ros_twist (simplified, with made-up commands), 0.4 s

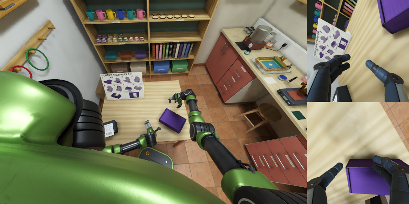R 622 23 929, -3 9 -100, -14 -99 -9, 70, tips 0 -44 145, 12 43 147, -12 43 146. L 344 173 929, 69 53 -49, -19 -53 -83, 36, tips 0 27 146, 12 -26 147, -12 -26 147. Base. Camera 95 26 1812, 46 19 -86, 38 -93 0

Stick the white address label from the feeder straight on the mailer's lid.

right_twist: {linear: {x: 0.000, y: 0.000, z: 0.000}, angular: {x: 0.00, y: 0.00, z: 0.00}}
right_gripper: {position: 0.070}
right_thumb: {thumb_x: 0.000, thumb_y: 0.000, thumb_z: 0.000}
right_index: {index_x: 0.000, index_y: 0.000, index_z: 0.000}
right_middle: {middle_x: 0.000, middle_y: 0.000, middle_z: 0.000}
left_twist: {linear: {x: -0.032, y: 0.050, z: 0.032}, angular: {x: 0.77, y: -0.29, z: -0.39}}
left_gripper: {position: 0.036}
left_thumb: {thumb_x: 0.000, thumb_y: 0.000, thumb_z: 0.000}
left_index: {index_x: 0.000, index_y: 0.000, index_z: 0.000}
left_middle: {middle_x: 0.000, middle_y: 0.000, middle_z: 0.000}
cmd_vel: {linear: {x: 0.000, y: 0.000}, angular: {z: 0.000}}
